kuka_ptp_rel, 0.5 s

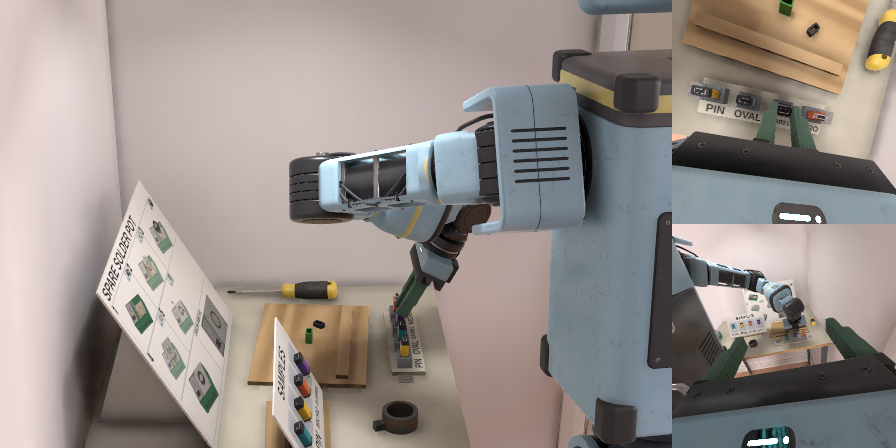R joints 7 14 13 143 -85 85 -38, 276 -127 350, 20 97 -10, 98 -19 6, 110. L joints 71 43 -95 106 51 -97 -29, 386 290 60, 7 45 -89, 99 -14 1, 19. Torso joints 519. Base. Camera -1276 701 955, 90 -16 -40, -17 -99 1

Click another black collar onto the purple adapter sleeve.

R: PTP_REL {A1 -0.44, A2 0.00, A3 0.30, A4 0.19, A5 0.26, A6 0.04, A7 -0.17}
L: PTP_REL {A1 1.01, A2 0.95, A3 0.72, A4 1.91, A5 1.05, A6 -1.53, A7 -0.06}
L: GRIP(10.0)
